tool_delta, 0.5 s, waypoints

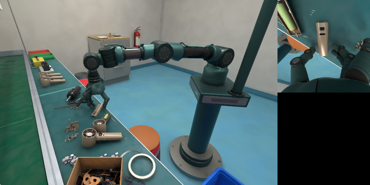R -220 421 648, 0 100 0, -99 0 17, 48, tips 0 -34 145, 35 103 129, 12 32 147, -12 32 147, -35 103 129. Camera 446, 0 46 89, 100 -1 0

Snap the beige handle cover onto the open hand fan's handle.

R500500507500501498483t500509500i500500500m500491500r500491500l500500500
